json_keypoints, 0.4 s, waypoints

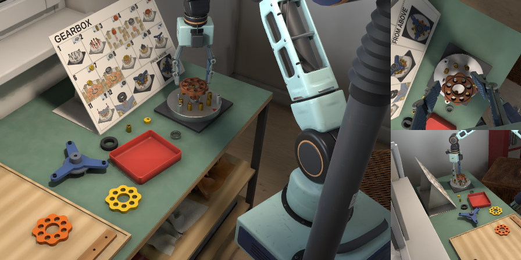R 600 -118 103, 0 1 -100, -50 -86 -1, 80. Base. Camera -346 660 903, 59 -50 -63, -62 -78 4
{"arm": {"points": [599.5, -118.4, 223.2, 625.0, -74.5, 103.5, 574.7, -161.1, 102.8]}, "base": [0.0, 0.0, 0.000]}

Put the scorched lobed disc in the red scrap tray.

{"arm": {"points": [541.9, 28.3, 235.5, 550.7, 73.3, 115.7, 533.1, -15.4, 115.3]}, "base": [-0.1, 0.1, 0.000]}
